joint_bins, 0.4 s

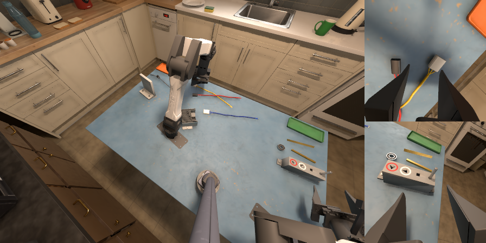R joints -58 -49 165 32 33 94, 276 -330 919, 87 19 -46, 43 -75 50, 75. L joints -15 21 92 62 96 -72, 400 454 872, 6 12 -99, 83 54 11, 54. Camera -112 48 1430, 37 36 -86, 70 -71 0

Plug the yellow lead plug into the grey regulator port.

128 128 128 128 128 128 255 144 156 104 140 151 76 173
